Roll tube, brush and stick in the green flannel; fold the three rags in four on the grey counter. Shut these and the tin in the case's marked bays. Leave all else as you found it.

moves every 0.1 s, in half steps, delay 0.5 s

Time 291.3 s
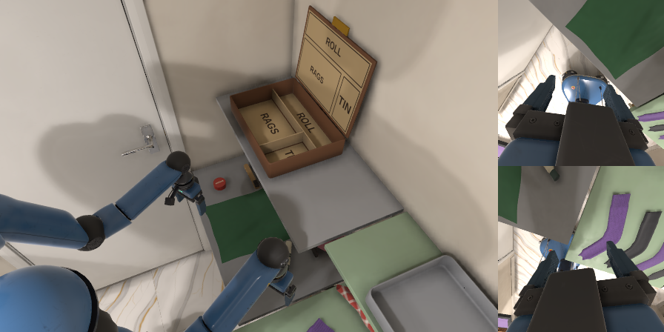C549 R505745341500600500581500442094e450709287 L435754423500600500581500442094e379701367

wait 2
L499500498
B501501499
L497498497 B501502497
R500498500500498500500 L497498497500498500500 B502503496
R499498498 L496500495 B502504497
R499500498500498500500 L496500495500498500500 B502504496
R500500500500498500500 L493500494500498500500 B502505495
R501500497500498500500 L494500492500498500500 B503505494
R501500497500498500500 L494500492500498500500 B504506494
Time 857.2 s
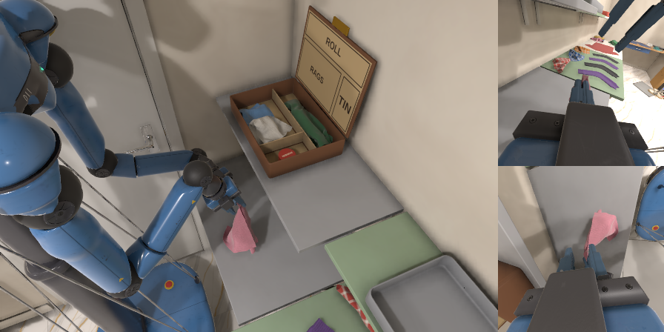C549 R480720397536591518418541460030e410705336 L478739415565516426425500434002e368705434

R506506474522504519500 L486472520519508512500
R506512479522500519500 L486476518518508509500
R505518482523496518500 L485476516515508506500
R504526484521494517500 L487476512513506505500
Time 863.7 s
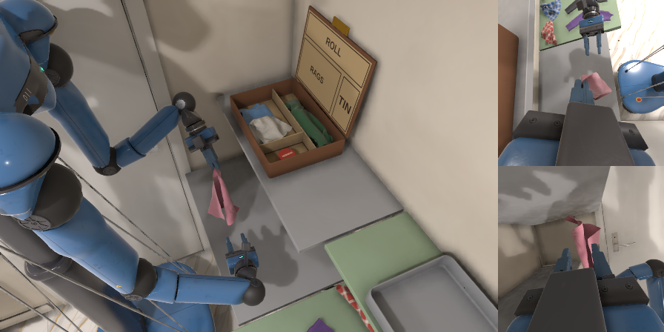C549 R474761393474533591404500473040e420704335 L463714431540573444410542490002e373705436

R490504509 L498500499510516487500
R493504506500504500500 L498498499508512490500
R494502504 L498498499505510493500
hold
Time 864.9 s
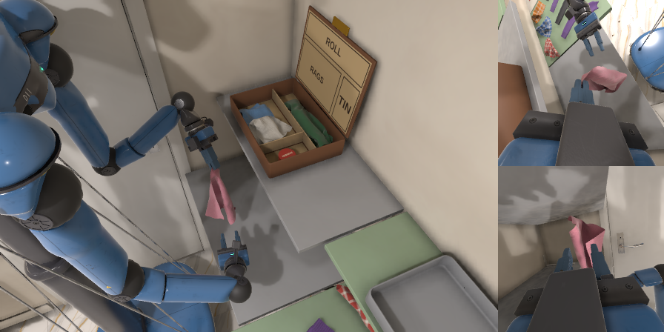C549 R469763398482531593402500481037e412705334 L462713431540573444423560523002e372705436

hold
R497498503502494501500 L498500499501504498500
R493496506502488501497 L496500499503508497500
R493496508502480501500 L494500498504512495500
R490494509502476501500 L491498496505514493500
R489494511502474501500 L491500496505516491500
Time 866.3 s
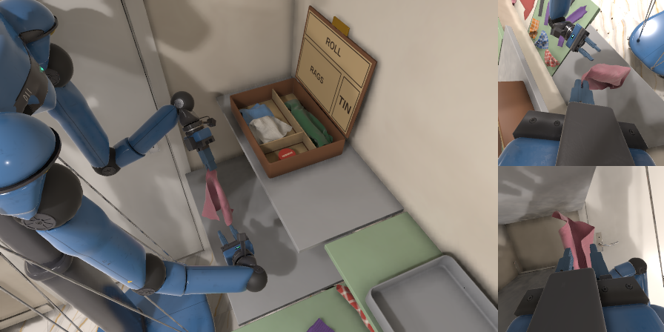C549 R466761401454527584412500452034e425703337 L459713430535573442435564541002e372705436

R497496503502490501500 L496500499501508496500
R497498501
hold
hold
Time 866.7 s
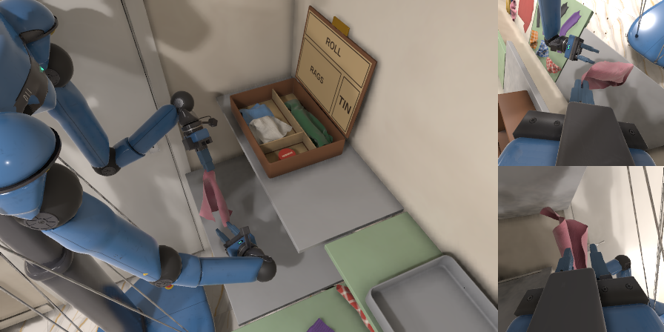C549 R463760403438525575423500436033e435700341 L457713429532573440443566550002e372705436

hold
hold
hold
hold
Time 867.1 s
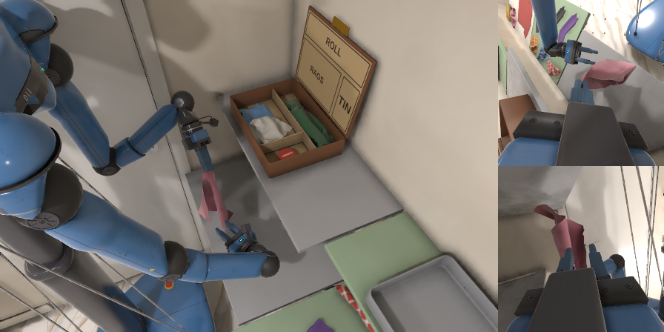C549 R463760404434524571427500432031e440699343 L457713429531573439447566553002e372705436

hold
hold
hold
hold
hold
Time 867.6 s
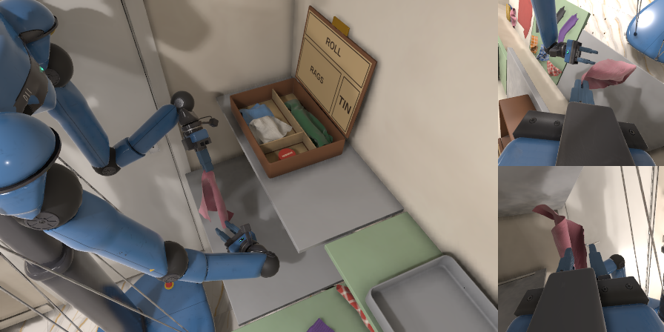C549 R463760404434524571427500432031e440699343 L457713429531573439447566553002e372705436

R492502505
R481504510500500500497
R470506516
R463508522 L498498499
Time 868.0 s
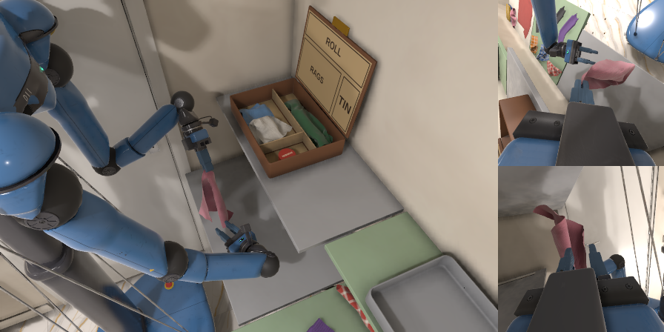C549 R463760404434524571427500432031e440699343 L456713429531573439447566553002e372705436

R465510525
R468510526
R473508526500500500500
R478508524
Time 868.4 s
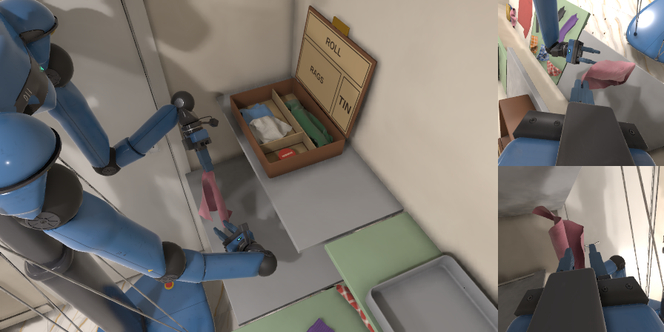C549 R460761405434524571427500432029e438699343 L457713429531573439447566553002e372705436

R484506519500500500497
R489502513500500500497
R493500506500500500497
R497500501
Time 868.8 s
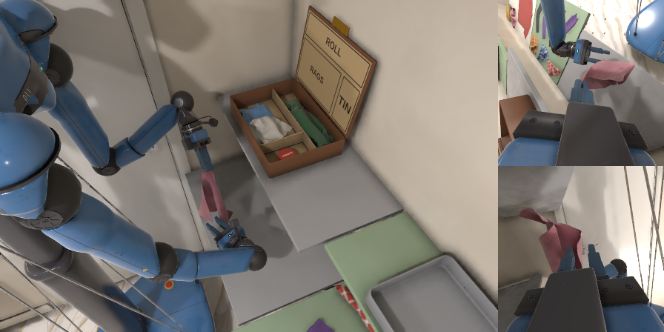C549 R452763411434524571427500432028e433701344 L456713429531573439447566553002e372705436

hold
hold
hold
hold
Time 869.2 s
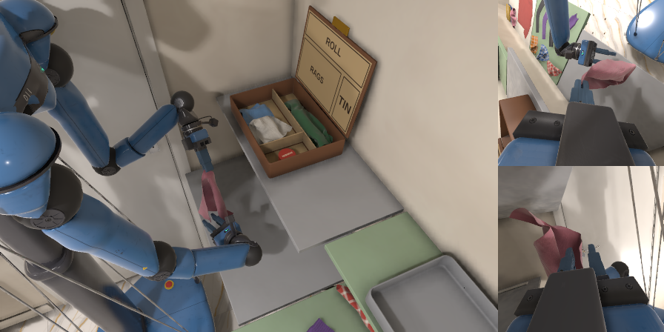C549 R449764415434524571427500432028e431701345 L456713429531573439447566553002e372705436

R499500502500500500493
R499500504500500500485
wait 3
R500500500500500500490
hold
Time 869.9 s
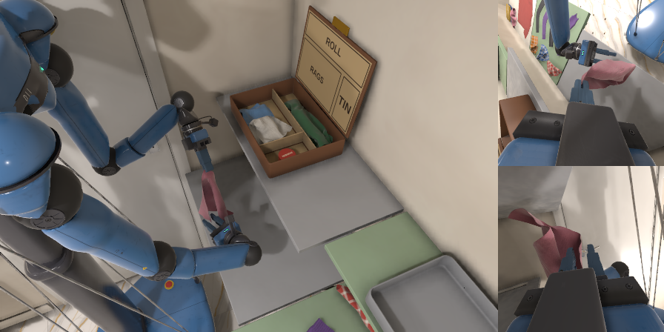C549 R449764415434524571427500432025e431701345 L456713429531573439447566553002e372705436

hold
hold
hold
hold
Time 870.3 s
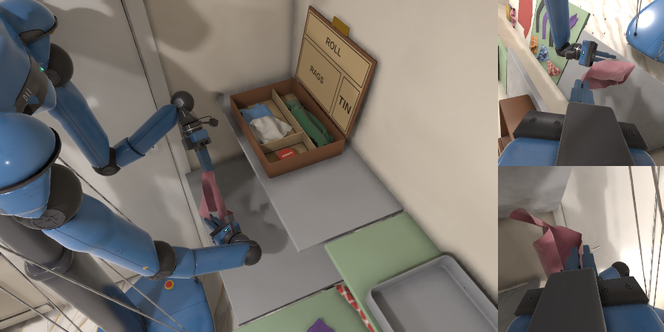C549 R449764415434524571427500432010e431701345 L456713429531573439447566553002e372705436

R500498494495504496500 L500500500499494504500
R501496486492508493500 L499500502497488507500
R502492477489510489500 L499502504496482509500
R505488472486514486500 L499502504495478513500
R507488471484516485500 L499504502492476514500
R509488471484514485500 L499504502492474514500
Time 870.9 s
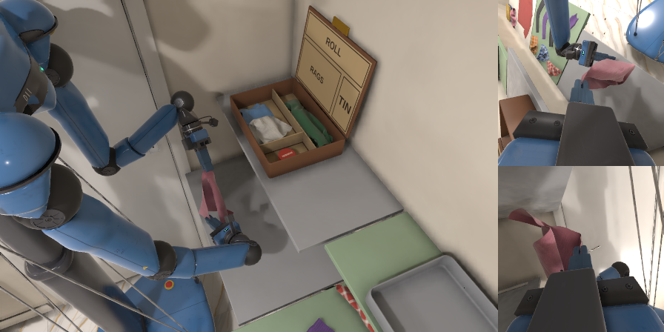C549 R449764415434524571427500432002e431701345 L456713429531573440446566552002e372705436

R512486470484514485500 L499506504494474515500
R513486471482514485500 L499506504495476513500
R518486470481514484500 L499508504493478512500
R519484469481512484500 L497508503492478514500
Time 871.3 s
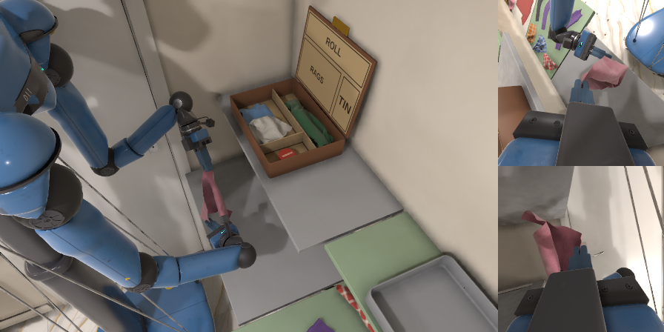C549 R450762410443537573421501439002e420704339 L456714429533574441434562541002e371705435

R521484467481512484500 L496510505494476515500
R523484468479512483500 L495512502495476513500
R523484468478512485500 L495512502495476513500
R523482468478512485500 L495512502493478512500
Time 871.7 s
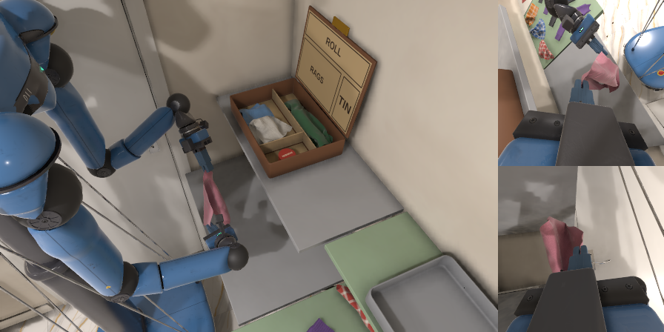C549 R453759403457553573415503447002e408705334 L456715430536575444421556524002e368705434

R522480472479512483500 L497514503493478512500
R523480475479512483500 L495514502494478515500
R522480476478510485500 L495514502495478513500
R521478478478510485500 L495516502496478511500
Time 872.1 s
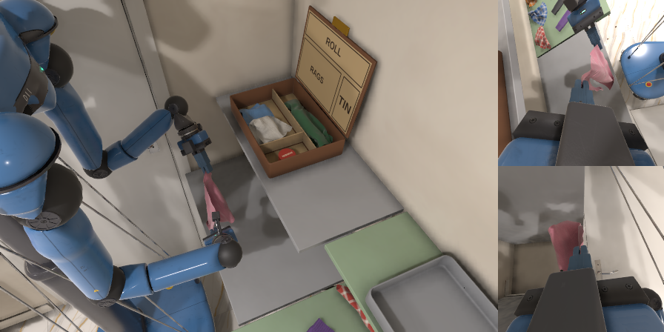C549 R458756396471569567411506455002e400705331 L455718431538576447413548506002e366705433

R521476478478510485500 L496518500493478512500
R519474479475510486500 L496520500493478512500
R518474481475510486500 L495520502495480513500
R519474484477508487500 L496522500495480513500
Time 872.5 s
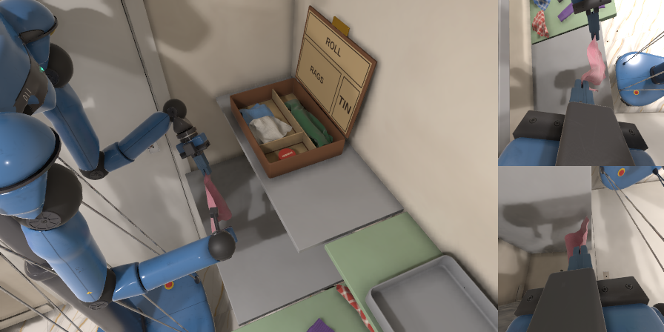C549 R463752390486582556408510462002e396704330 L454721431539578450408539489002e363705432

R517472485475506486500 L496524500496480511500
R513472488476506484500 L494524500496484509500
R510474491478504485500 L494524500495488507500
R507476492481500488500 L494522500498490506500
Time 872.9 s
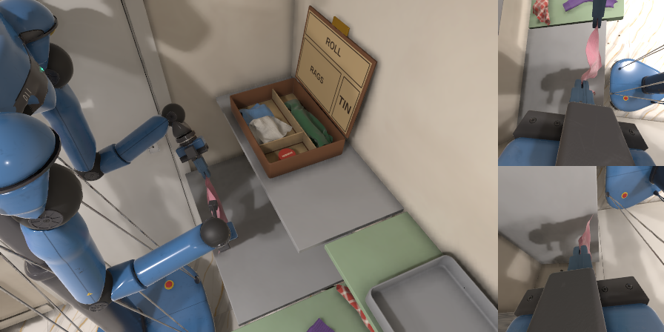C549 R467746385499591541407514466002e396704328 L453725432540579453409529472002e360704431

R507482494486500492500 L496518499499492504500
R503488497491500495500 L498512499499494502500
R501494498495500496500 L498506499499498502500
R500498500
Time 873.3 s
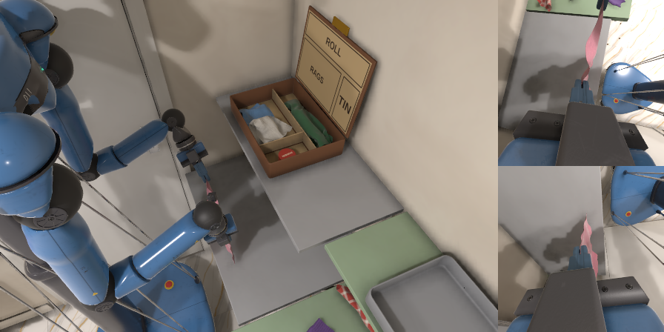C549 R471740382511597524407519468002e398704328 L452730432539581456411521459002e357704430

hold
hold
hold
hold
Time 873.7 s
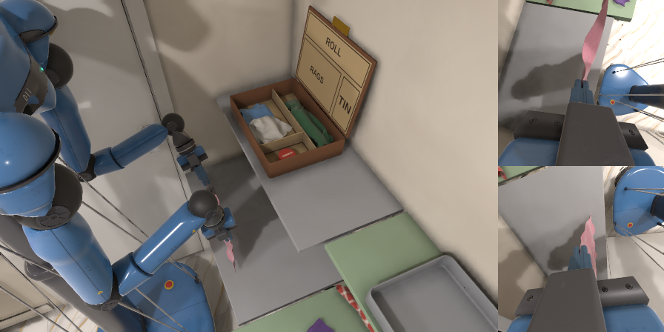C549 R472737381517598514408521466002e400704328 L451734432539581457413518454002e355704429

hold
hold
hold
hold
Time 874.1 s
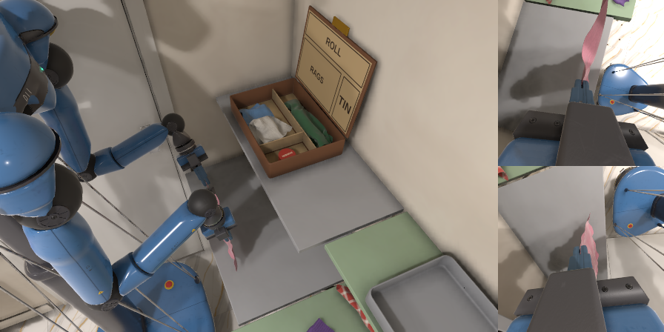C549 R472737381517598514408521466002e400704328 L451734431539581457413518454002e355704429

R498500499 L497500501
R486500492499500504500 L486500497499502504500
R473502485496500509500 L472502494497504507500
R460506480494500515500 L459504489496508511500
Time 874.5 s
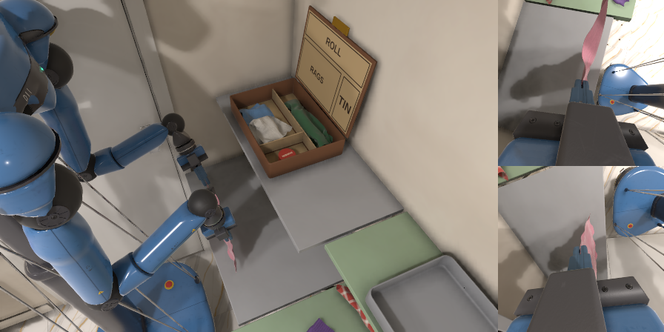C549 R472737381517598514408521466002e400704328 L451734431539581457413518454002e355704429

R451512477493500517500 L452510486495510513500
R449522478495498518500 L451522483494510515500
R452532481496498516500 L453532482493508512500
R466538487495500513500 L466538487496506511500
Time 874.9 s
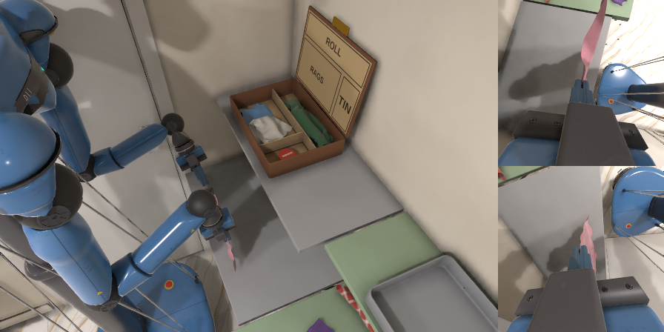C549 R470737380515598513408519466002e400704328 L449734431537582456412516455002e355704429

R484542496496500509500 L485542494497506507500
R506548502498500506500 L507548503499504504500
R521550508 L522550509
R528546511 L528546511
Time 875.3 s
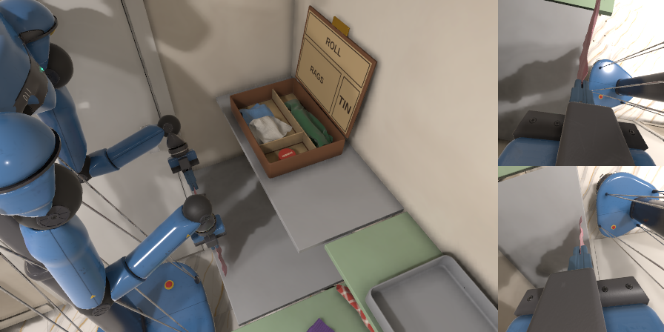C549 R459741375503600509407506464002e396704325 L439738428526583450408505461002e352703427

R532542512 L532542512
R535538514 L534538513
R537534514 L537534514
R539532515 L538532517
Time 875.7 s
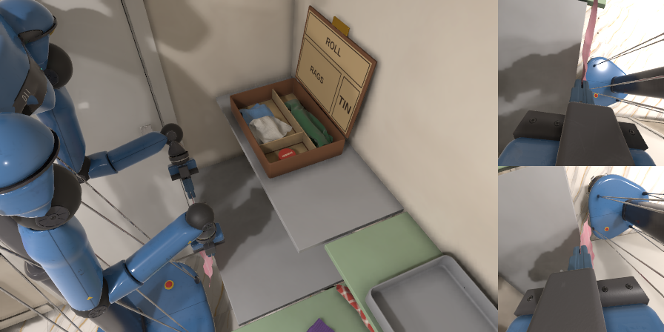C549 R457751374497600507407499464002e395703324 L437748427520583448407500464002e351703427

R541532516 L540532518
R541532516 L541534516
R541534516501500498500 L541534516
R540534513501500496500 L539534515501498498500
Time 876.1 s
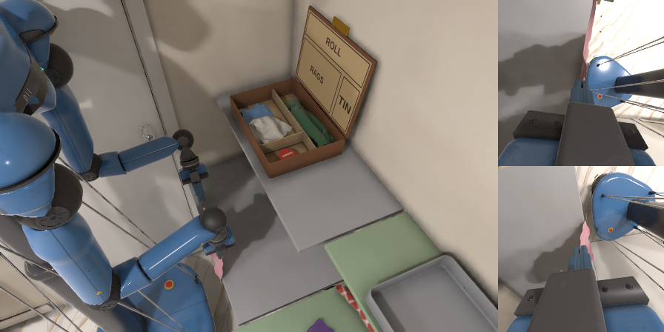C549 R465760377497600507407499464002e399704328 L445757430520583448407500464002e358704430

R540532513 L539532515501498496500
R539532515501500496500 L539532515501498496500
R538532517 L539532515
R539532515501502496500 L538532517503498497500
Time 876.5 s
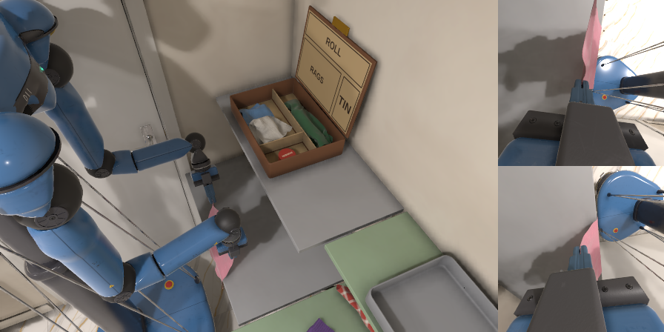C549 R474767381497600507407499464002e407705333 L454765433520583448407500464002e367705434

R541530516502502494500 L538530517503496497500
R537526514 L537528514501496496500
R532522512501500496500 L534522513501498496500
R524516509501500496500 L524516509501498496500
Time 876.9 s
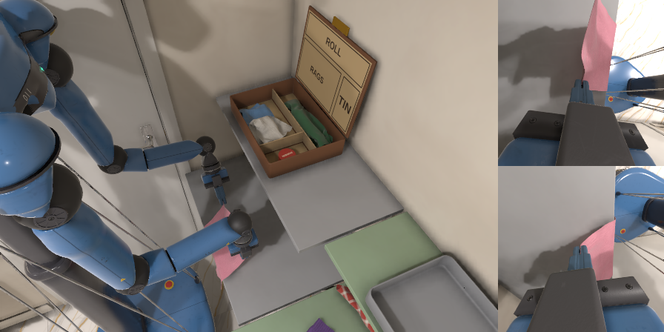C549 R482775384499600507407502464002e415705338 L462772437522582448407502463002e376705437

R515510506 L515510506
R507504503501500498500 L506506502
hold
hold
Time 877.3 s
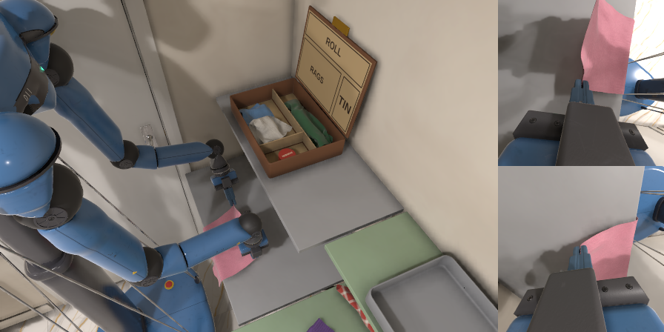C549 R491782388502600508407505465002e422703342 L471779440525583450408504461002e385703441

L500498500
R500500500
hold
hold
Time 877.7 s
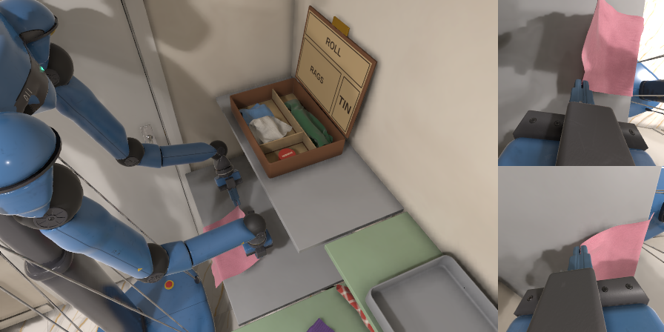C549 R494784389504600509407507465002e426703344 L474781441527582450408505460002e390702443

hold
hold
hold
hold
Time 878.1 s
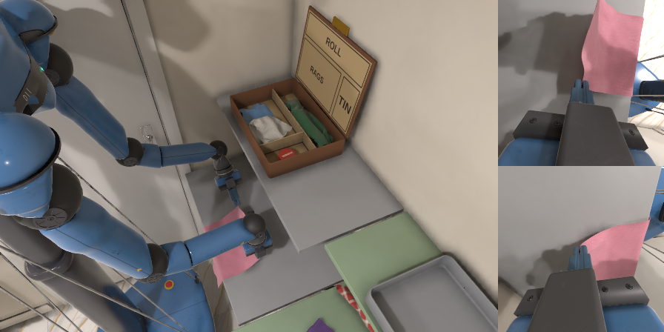C549 R494784389504600509407507465002e426703344 L474781441527582450408506460002e390702443

hold
R509498504501500496500 L509500504501498496500
R523498507504500491500 L518498509505494493500
R534498511505502487500 L527498513506492490500
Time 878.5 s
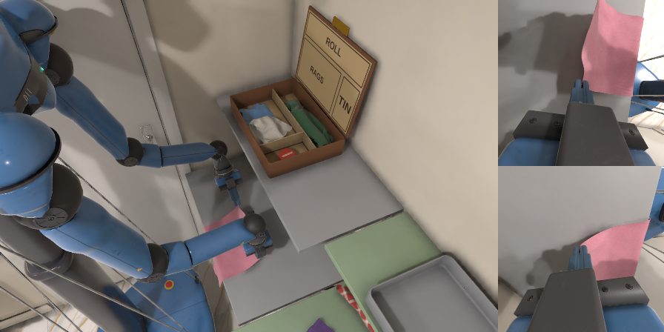C549 R494784389504600509407507465002e426703344 L474781441527582450408506460002e390702443

R540498513507502483500 L535500514505490487500
R543498517507502481500 L541500516506490485500
R543498517507502481500 L541498516506490485500
R539498515507502481500 L535500514506490485500
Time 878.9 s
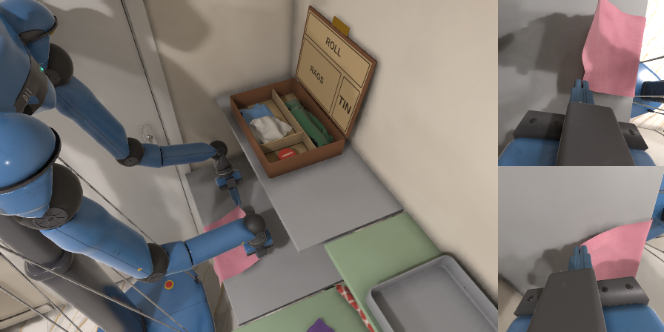C549 R496784389506599510407509465002e426703344 L475781442529582451409508459002e390702443

R534500513507500483500 L530500512505490487500
R524500509504500489500 L522500509504492489500
R517500507503502493500 L515500506503494493500
R509500504502500494500 L507500505
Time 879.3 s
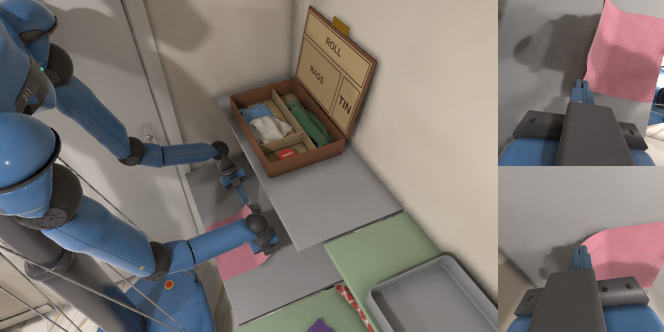C549 R505783392518597515408522467002e428702345 L483781445540581457413518453002e391702443

L503500503
hold
hold
hold
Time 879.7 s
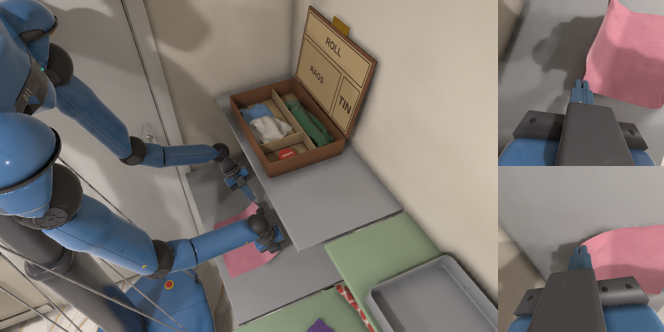C549 R511784395528594518411532468002e429702346 L489781447550578463419528449002e392702443

R490496494 L490494494
R480490490 L480490490501500498500
R471486487499502497500 L471486487
R463486484 L464486482501498498500
R460490482501500498500 L460490480501498498500
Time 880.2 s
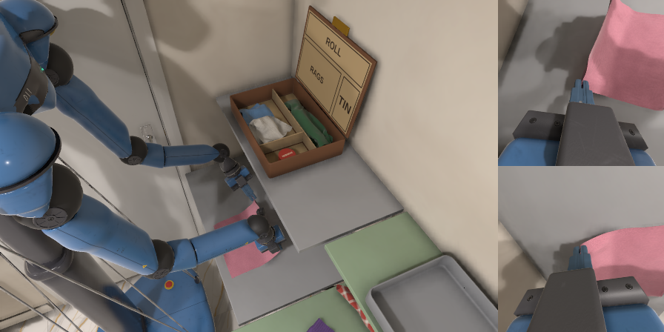C549 R512784395529594519412534468002e430702346 L490781448551578464419528448002e393701443

R460494480501500496500 L460494480501498498500
R462498481 L463498479501498496500
R462500481501500496500 L463500479501498496500
R463500479502500494500 L463502479501498496500
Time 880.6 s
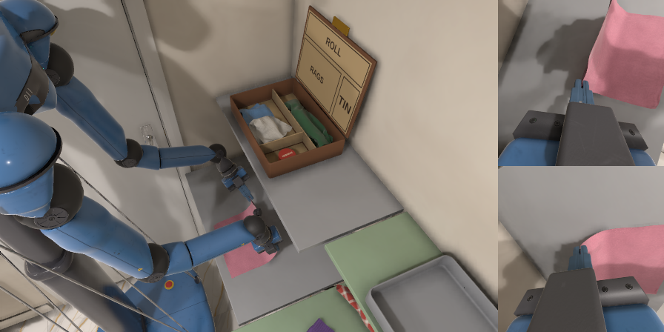C549 R509782394530594518412535468002e425703344 L486780446551578464420529448002e387703441

R463502479502500494500 L461502478501498496500
R464504482502502494500 L460504480502498494500
R464506482502502494500 L464508482502496494500
R465512480503500493500 L467514481500496494500
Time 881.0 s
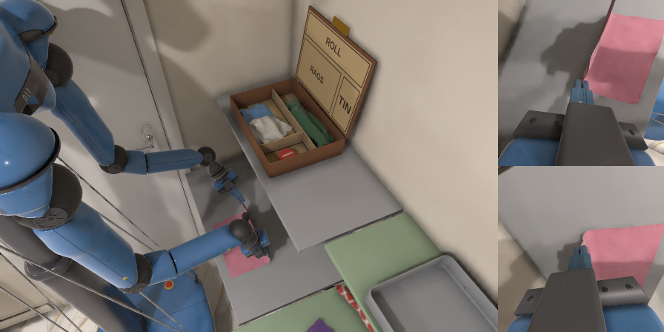C549 R500780389532593519412537469002e415705338 L478778442553577466421531447002e376705437

R467518481503500493500 L467518481500496494500
R468522483502500494500 L466522483502496494500
R470524484502500494500 L468524483502496494500
R472526485502500494500 L469528486501496496500
